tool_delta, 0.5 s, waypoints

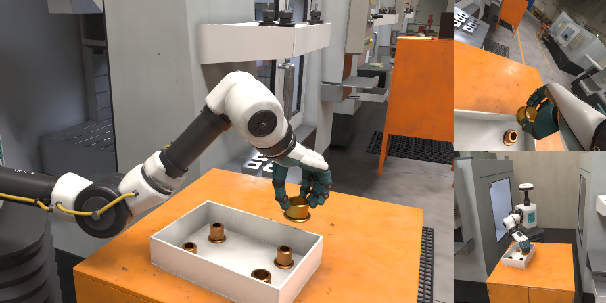R 126 330 667, 4 100 8, 82 -8 56, 31, tips 16 27 124, 21 72 125, 4 74 125, -12 66 122, -27 68 110. Camera 452, 0 34 94, 100 -1 0

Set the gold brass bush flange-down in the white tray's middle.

R498396497501502486485t501517496i500489498m500492498r500500500l500500500
